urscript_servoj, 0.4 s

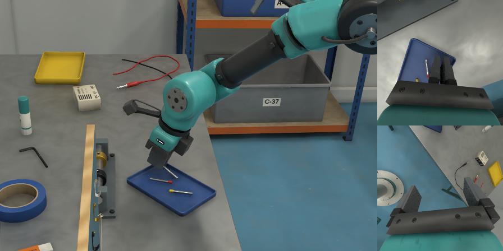R joints -9 3 139 -59 9 172, 496 -228 288, 56 23 -80, 79 -45 42, 94. L joints -20 62 80 -31 27 -168, 771 -31 39, 30 -19 -94, -53 -85 0, 6. Camera 840 1029 731, -11 -86 -49, -99 10 4
servoj([-0.1526, 0.0450, 2.4332, -1.0361, 0.1654, 3.0074]) # right
rq_move(0) # right
servoj([-0.3567, 1.0833, 1.4044, -0.5429, 0.4766, -2.9325]) # left
rq_move(240) # left

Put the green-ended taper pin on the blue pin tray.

servoj([-0.3478, 1.1059, 1.4099, -0.5941, 0.4291, -2.8882]) # left
rq_move(200) # left
